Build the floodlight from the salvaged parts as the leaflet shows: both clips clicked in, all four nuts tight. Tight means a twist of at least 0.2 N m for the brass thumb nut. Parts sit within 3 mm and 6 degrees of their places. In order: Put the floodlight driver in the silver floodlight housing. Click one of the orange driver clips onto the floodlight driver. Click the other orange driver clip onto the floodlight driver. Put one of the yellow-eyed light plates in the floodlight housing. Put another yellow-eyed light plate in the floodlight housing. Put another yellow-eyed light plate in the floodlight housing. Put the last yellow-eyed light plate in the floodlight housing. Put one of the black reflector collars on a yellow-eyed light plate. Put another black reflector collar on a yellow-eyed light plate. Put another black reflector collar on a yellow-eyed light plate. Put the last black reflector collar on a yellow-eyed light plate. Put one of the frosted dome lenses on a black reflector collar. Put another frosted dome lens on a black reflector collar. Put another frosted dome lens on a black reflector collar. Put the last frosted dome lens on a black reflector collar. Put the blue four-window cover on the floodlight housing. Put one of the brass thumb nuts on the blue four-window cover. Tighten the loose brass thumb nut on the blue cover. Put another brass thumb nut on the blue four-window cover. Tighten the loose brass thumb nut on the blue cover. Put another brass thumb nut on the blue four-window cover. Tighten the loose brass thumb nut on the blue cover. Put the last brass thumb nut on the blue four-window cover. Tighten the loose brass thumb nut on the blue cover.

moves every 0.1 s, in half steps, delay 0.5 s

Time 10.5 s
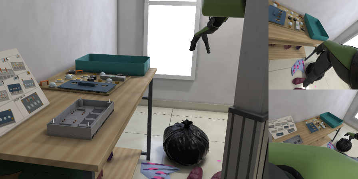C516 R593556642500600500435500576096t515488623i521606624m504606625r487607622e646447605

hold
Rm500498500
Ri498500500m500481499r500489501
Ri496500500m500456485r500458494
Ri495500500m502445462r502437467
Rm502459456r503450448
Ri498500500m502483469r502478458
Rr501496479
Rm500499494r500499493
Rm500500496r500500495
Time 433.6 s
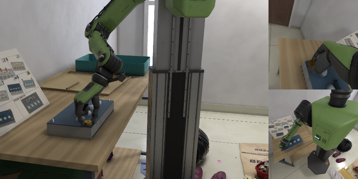C516 R461597481500600500419500442013t515527625i515567626m506544574r490540566e460527564

Rt500512497m500500497r500500497
Rt500511498i501492498m500500497r500500497
Rm500500497
Rm500500497r500500497
hold
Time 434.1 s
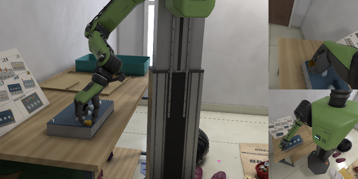C516 R460597481500600500419500442011t515528625i515565625m506544572r490540564e460527564

Rm500500497r500501497
hold
hold
Rm500500497r500501498
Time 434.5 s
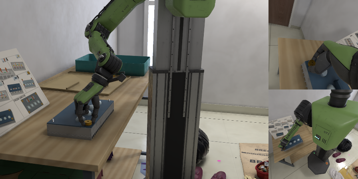C516 R460597481500600500419500442011t515528625i515565625m507544569r490540561e460527564

hold
hold
hold
hold
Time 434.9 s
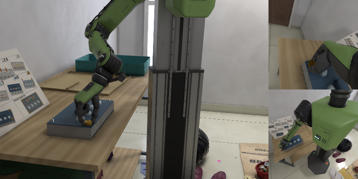C516 R460597481500600500419500442011t515528625i515565625m507544565r490541558e460527564

hold
Rt501507498i501493498m500500501r500500501
Rt500498500i500503500m500500502r500499502
Rt499495500i501505500m500500503
Rt494497500i505504500r500499502
Rt489501500i511499500m500500502r500500502
Rt485506500i514494500m500500502r500500502
Rt488507500i512493500r500500502
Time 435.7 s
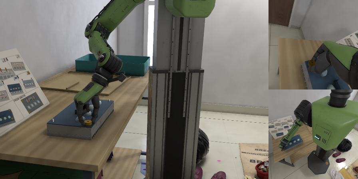C516 R460597481500600500419500442012t515527625i515566625m507544564r490542557e460527564

Rt495508500i504492500m500500502
Rt504510500i497491499r500500501
Rt509511500i494489498r500500501
Rt510507500i495493498
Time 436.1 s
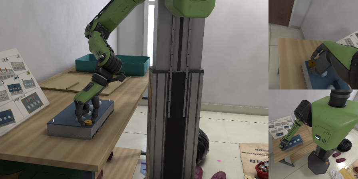C516 R460597481500600500419500442014t504526625i526567626m507544567r490541559e460527564

Rm500499501
Rt509505499i495495497
Rt510506499i494495497
Rt511506498i493495497r500500501
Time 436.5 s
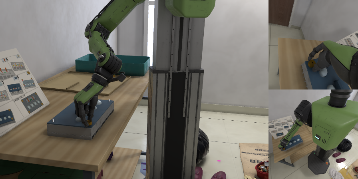C516 R460597481500600500419500442002t500534625i529558626m507544568r490541561e460527564

Rt511507498i493494497
Rt512508498i494493498
Rt511509498i495492498
Rt511510498
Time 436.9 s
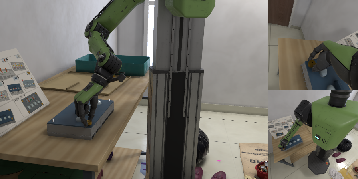C516 R460597481500600500419500442005t503532625i526560625m507543569r490541561e460527564

Rt508500500i497502500
R502500501500500500500t506497500i498504500
Rt504496500i498505500
Rt499497500i502504500
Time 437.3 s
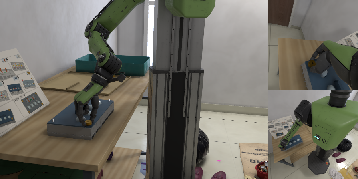C516 R460597481501600500419500442010t508529625i518564626m507543569r490541562e460527564

Rt491500500i508501500
Rt485504500i514496500m500500501
Rt484508499i514492499
R500500500t491509499i509492499
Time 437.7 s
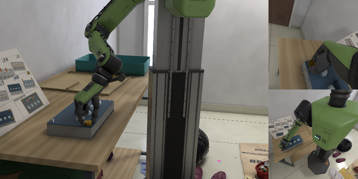C516 R460597481501600500419500441015t516525625i515568626m507543569r490541562e460527564

Rt500510500i501491499
Rt507510500i495490499
Rt508510500i493490498
Rt509506500i495494498
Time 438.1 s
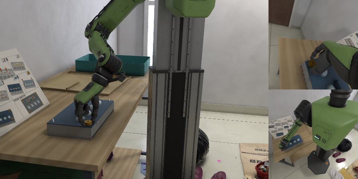C516 R461597481501600500419500442012t502527626i528565626m507543570r490541562e460527564

Ri495494497
Rt510506499i495494497
Rt511505498i494495497
Rt513506498i493495497
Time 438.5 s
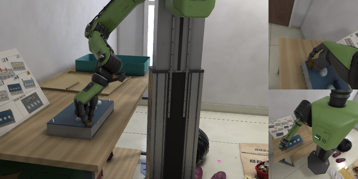C516 R461597481501600500419500442002t501534625i529558626m507543570r490541562e460527564

Rt514506498i493494497
Rt513508498i493493498
Rt513509498
hold
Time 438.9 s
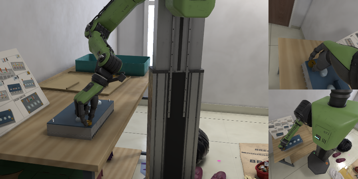C516 R460597481501600500419500441004t502533625i525560625m507543570r490541562e460527564

Rt508498500i498502500
Rt507495500i499505500
R505498496500500500500t504495500
Rt495498500i505503500
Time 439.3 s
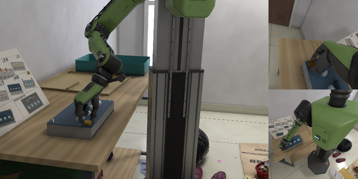C516 R460597481500600500419500441010t509529625i516564626m507543570r490541562e460527564

Rt486502500i512498500
Rt483507500i515494500
R499500502t488509500i511492500
Rt497509500i504492499
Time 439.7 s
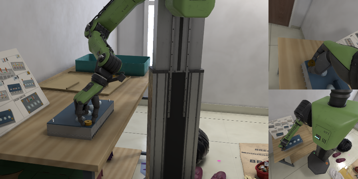C516 R461597481500600500419500441016t516525625i515568626m507543570r490541562e460527564

Rt505510500i497490498
R500500500t509511499i494490497
Rt509507500i495493498
Rt509506500i496494498
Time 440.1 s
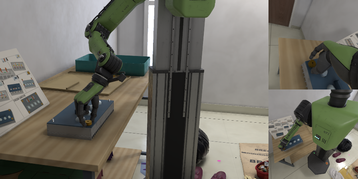C516 R461597481500600500419500441009t499529625i530564626m507543570r490541562e460527564

Rt509505500i495495498
Rt511505499i494495498
Rt512505499i493495498
Rt514505498i493495497
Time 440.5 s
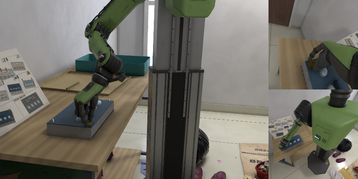C516 R461597481500600500419500441001t501535625i528558625m507543570r490541562e460527564

Rt515506498i493494497
Rt515508498i494493497
Rt514508499i497492498
Rt510507499i499492498
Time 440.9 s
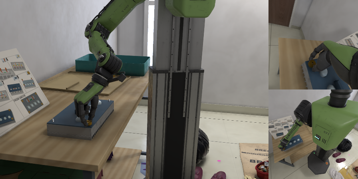C516 R461597480500600500419500441004t502533625i524561626m507543570r490541562e460527564

Rt509500500i500499500
Rt508494501i499505500
Rt508493501i499506500
R505498496
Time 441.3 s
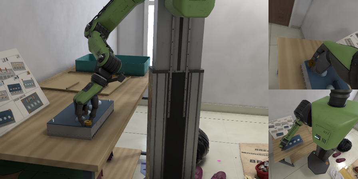C516 R460597481500600500419500441007t508531624i516563625m507543570r490541562e459527564

Rt501498500
Rt499499500i500501500
Ri501500500
Rt500500499i501500500m500500501
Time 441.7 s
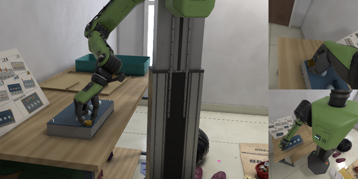C516 R460597481500600500419500441015t515525625i515567625m507543570r490541562e460527564

Rt499500499m499500502r500499503
Rr500499504
Rm500500502
R499492502500502500500m500500502
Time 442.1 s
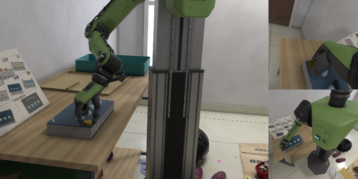C516 R461597480500600500419500441018t515524625i515570625m507543570r490541562e460527564

R499482502499504502500
R501478503499506502500
R501480503499504502500
R501488503
R500496500
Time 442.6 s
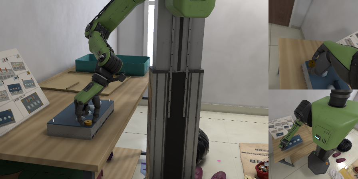C516 R461597481500600500419500442018t515524624i516570625m506543573r490540566e459527564

R501498498500502500500
hold
R500500500
Ri499500500
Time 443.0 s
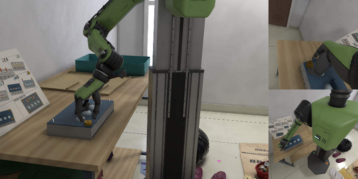C516 R460592481499600499417498444018t515524624i516570625m506543574r490540566e458525564

Rt500496501i500505501m500501504
Rt500486502i501513502m499503520
Rt501478501i504521501m498523542
Rt501471498i506525499m499554545
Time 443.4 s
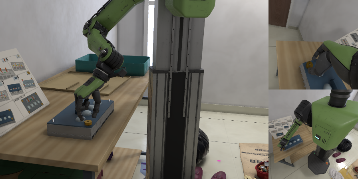C516 R460592481499600499417498445018t515524624i516570625m506543574r490540566e458525564

Rt500478498i505521498m501552529
Rt500487498i505513498
Rt500495499i503506499m501516500
Rt500498499i502502499m501510499
hold
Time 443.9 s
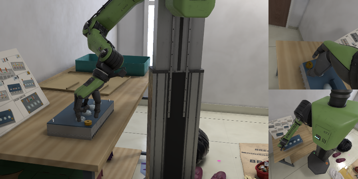C516 R460592481499600499417498445049t515507626i518587627m505554608r490540566e458525564

Rt500505501i500494501m500495500
Rt500514502i500485501m500488500
Rt500515501i500485501m500488500
Ri500488500m500488500
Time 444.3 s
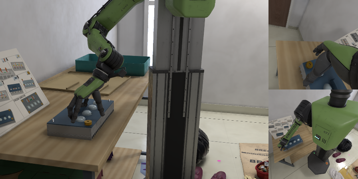C516 R460592481499600499417498445096t515489623i524605625m506602626r490540566e458525564

Rt500505500i500489500m500488500
Ri500488500m500488500
Rt500502498i500488500m500488500
Rt500509500i500490500m500488500
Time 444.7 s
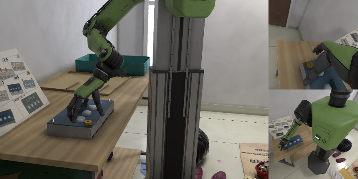C516 R460592481499600499417498445084t515496624i524594626m506597625r490540566e458525564

Rt500511500i500495500m500495500
Rt500511500i500497500m500495500
Rt500511500m500497500
Rt500501500i500497500
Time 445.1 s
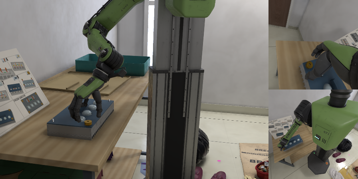C516 R460592481499600499417498445061t515504625i524579626m506582625r490540566e458525564

Rt500505499i500496499m500495499r500501498
Rt500501500i500499500m500499500r500501500
R502500501500498500500t500506499i500499499m500498499r500500499
R501506498500486500500t500502500i500502500m500502500r500499501
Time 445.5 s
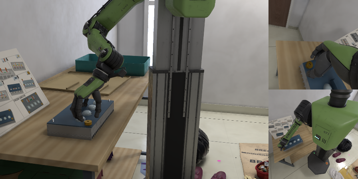C516 R460592481499600499417498445041t515516625i524572626m506573625r490540566e458525564

R501510498500474500500
R500514500499468502500m500502501r500500501
R500514500499468502500
R500514500499468502500
R503512499499470502500
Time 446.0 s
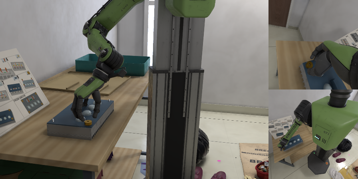C516 R461592481499600499418498443031t515522624i524569625m506569625r490541565e457524564

R502508501500482500500
R500502500498494499500
hold
R500500500500500500500
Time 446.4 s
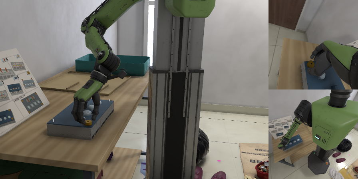C516 R460595481498600498433497426033t515523624i524570625m506571625r490540566e455521566

hold
Rt500504500i500497500m500495500
Rt500505500i500496500
Rm500494500
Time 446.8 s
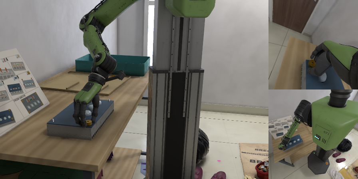C516 R461597481498600497442497419033t515523624i524570625m506571625r490540566e454519567

Rt500504500i500496500m500494500
Rt500499500i500496500m500494500
Ri500496500m500497499
Ri500496500m500500499
Rt500506499i500498499m500496498
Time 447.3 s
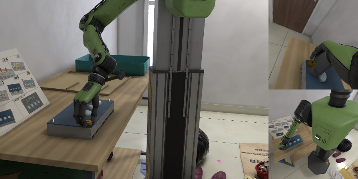C516 R460597481498600497442497419025t515526624i524567625m506566626r490540566e454519567

Rt501519495i499493498m499489496r500500497
Rt502525492i498490496m499487495
Rr500500497
Ri498489497m500487495r500500497
Rr500500497
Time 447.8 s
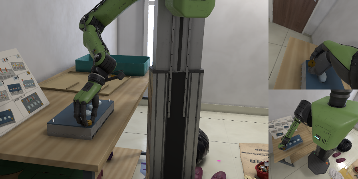C516 R460597481498600497442497419022t515526624i524563625m506563625r490540566e454519567

Rr500500497
Rr500501497
R503500499500504500500
R503500499501520498500r500501497
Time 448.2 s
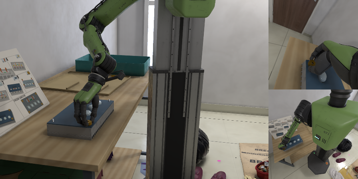C516 R460597481498600497442497419018t515529624i524562625m506562625r490540562e454519567

R501500498504536497500
R500500500504544497500i498490496r500501498
R500500500505546496500t505526491i498489496m499485493
R499500502502544497500t507529489i498488495m499483492r500501499
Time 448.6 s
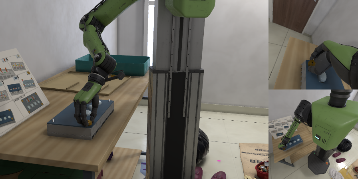C516 R460597481498600498441497419018t515529624i524562625m506562626r490541559e454520567

R499500502502540497500t510532487i498488495m499481490
R498500503502542497500
R501500503502542497500t512532487
R501500503501528498500t513533487
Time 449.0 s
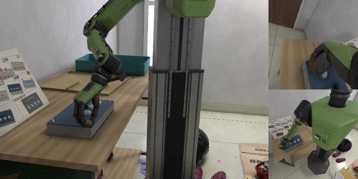C516 R461597480500600500420500440018t510529624i524560625m507562626r490542556e460527564

hold
Rt516533487m496479490
hold
Rt517533486
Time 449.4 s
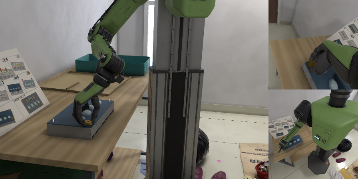C516 R460597480503600500406503467017t508529623i525559624m509563626r490543556e465532560

R504500500500502500500
hold
Rt517534485m494479489
hold
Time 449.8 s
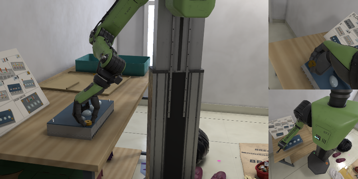C516 R460597481503600500404503471017t510528624i525560624m511562625r490543556e465533559

R504500497t518534485m493478488
hold
R504500497500498500500
R505500496500486500500
R506500497499472502500t517534484m494478488
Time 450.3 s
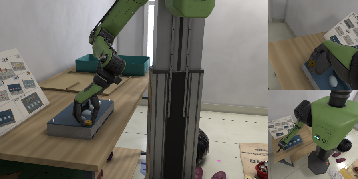C516 R460597481503600501404503471018t511529624i525561624m511562625r490543556e465533559

R506500497499468502500
R505500496499472502500t516534485i497486495m496479490
R504498493497484501500t513532486i496482494m502492497
Rt510531486i495479492m503503502
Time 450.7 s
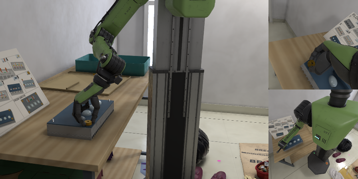C516 R460597481503600501406503467018t513528624i525561624m511562625r490543556e465532560

hold
Rt507530487m501499500
R502500497500500500500
Rt505530487
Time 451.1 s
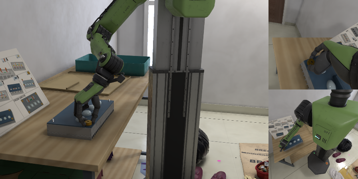C516 R460597482501600501414501450012t520531624i525565625m503550620r490543556e461529563

hold
hold
R500500500500500500500t504529487i498476491
hold
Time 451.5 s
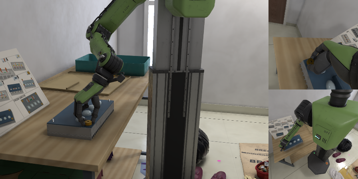C516 R460597483501600501414501450013t521531623i522566626m505552622r490543556e461528564

hold
Rt502529487i497477491
Rt502528488i497479492m500499500
Rt501514496i498489497
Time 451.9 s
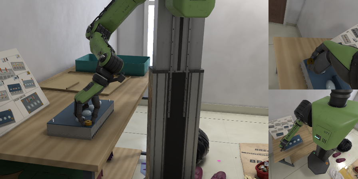C516 R460597483501600502414501449013t521532623i523566626m505552622r490543556e461528564

Rt501500500i499500500m500501500
Rt500498500i500502500m500502500
Rt500498500i500503500m500503500
Rt500497500i500503500m500505501
Rt498494500i500506500m500514502r500499503
Rt497495501i500505500m501517503r500498506
Rt496497500i500503499m501514502r500497507
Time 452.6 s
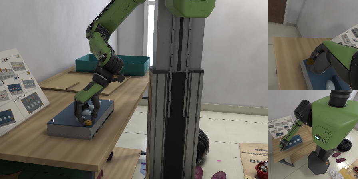C516 R460597483500600502414501449015t520530624i524567626m505552622r490543556e461528564

Rt497499500i500499499m501505501r500499506
Rt498500500i500498500r500500504
Ri500497500r500500503
Rt499500500
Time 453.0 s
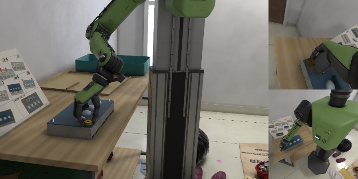C516 R460597483501600502414501450027t519525624i524572626m505562623r490542557e461528564

Rm500500501r500500501
hold
hold
R501500498497484501500
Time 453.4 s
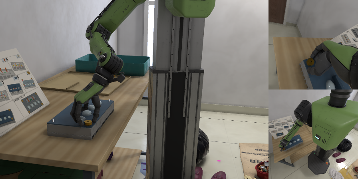C516 R460597483501600502414501450033t516523624i524572625m506570625r490540565e461528564

R503498495495462502500
R504498493495446504500
R504498493495442504500
R503500495496458503500
R504500497497480501500
hold
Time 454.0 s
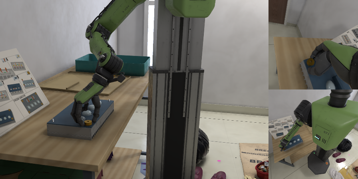C516 R460597482500600501418501442032t515523624i524571625m506571626r490540566e458525565

R500500500500500500500
R500500500m500499499
Rt500504500i500496500m500494499
Rm500495500
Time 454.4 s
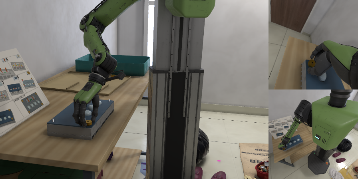C516 R461597481498600497443497418032t515523624i524571625m506571626r490540566e453519567

Rt500504500i500496500m500496500
Rt500504500i500496500m500496500
Ri500496500m500495500
Rt500499500i500496500m500501500
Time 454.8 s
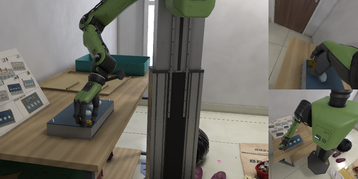C516 R461597481498600497443497418030t515524624i524570625m506569625r490540566e454519567

Ri499496500m500501500
Rt500509498i499497499m500495498
Rt502521494i498492497m500489496r500500497
hold
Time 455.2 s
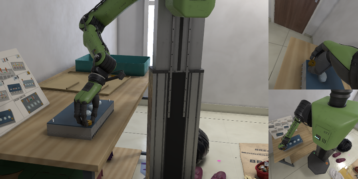C516 R461597481498600497443497418022t515527625i524564625m506565626r490540566e454519567

Rt502522493i498490497m499489496r500500497
Rt501523492m499488495r500500497
hold
Rt502524491i499489496m500487494r500500497
Rt502528489i498487495m500485493r500501497
